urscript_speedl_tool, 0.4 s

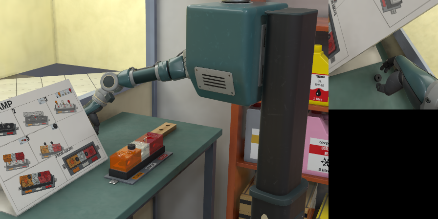R -283 598 1542, 0 100 0, -98 0 -20, 41, tips 15 19 124, 24 75 125, 6 75 125, -10 40 66, -21 39 60. Base. Camera 636, 0 30 95, 100 0 0

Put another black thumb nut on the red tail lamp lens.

speedl(in_tool([0.001, -0.001, 0.043, 0.00, 0.00, 0.00]), a=5)
rq_move(147)
set_thumb([0.000, 0.000, 0.000])
set_index([0.000, 0.000, 0.000])
set_middle([0.000, 0.000, 0.000])
set_ring([0.000, 0.000, 0.000])
set_little([0.000, 0.000, 0.000])
set_base([0.000, 0.000, 0.000])
